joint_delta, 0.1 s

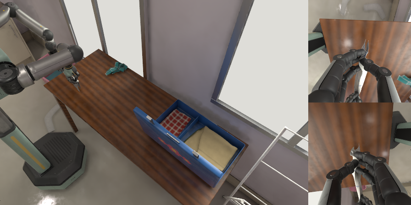R joints 90 11 -118 99 -62 -3 -1, 446 -24 131, -2 1 -100, -100 4 2, 0, tips 0 -12 144, 23 -3 143, 0 5 148, -23 -5 144. L joints 91 33 -119 109 -62 -8 -16, 452 158 132, 0 -2 -100, 100 1 0, 0, tips 0 9 144, 23 3 143, 0 -8 147, -23 3 145. Torso joints 852. Base. Camera 11 -1296 1452, 43 41 -80, 69 -72 0

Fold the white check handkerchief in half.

R514513500513497509499500t500511495i500500500m500490495r500498499 L508491509501489511512500t500489495i500500500m500508497r500504498
